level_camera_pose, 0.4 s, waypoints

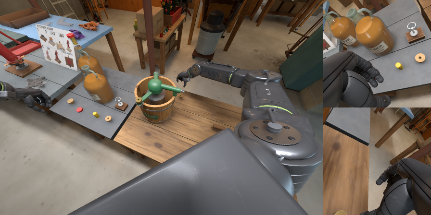R 142 558 585, 0 100 -1, -65 1 76, 35, tips 13 7 105, 12 72 105, 5 36 63, -8 34 56, -18 33 50. L -491 379 254, 3 97 -23, 1 -23 -97, 23, tips 13 -21 105, 18 -56 106, 4 -57 106, -11 -57 103, -23 -59 92. Base. Camera 692, 0 83 56, 100 0 0
R536639396500600499435501576035t500500500i500500500m500500500r500500500l500500500 L377595313503597477501477403023t500500500i500500500m500500500r500500500l500500500 B500500500

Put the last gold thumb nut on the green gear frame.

R539659393500600500455500589035i500500499l500500499 L377595313503597478501478403023t500501499m499500500r500499500
